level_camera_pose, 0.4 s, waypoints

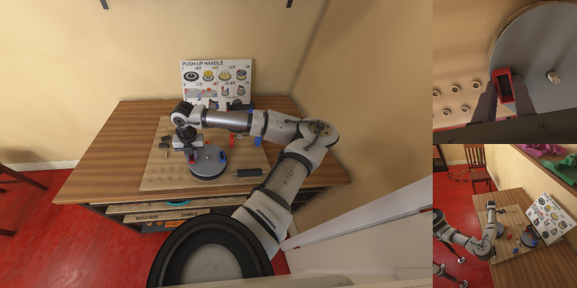R -103 499 364, 0 100 0, 100 0 7, 23. Base. Head -4 49. Camera 571, 0 75 66, 100 0 0
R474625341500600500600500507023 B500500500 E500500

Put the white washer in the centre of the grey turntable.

R474624341500600500600500507034
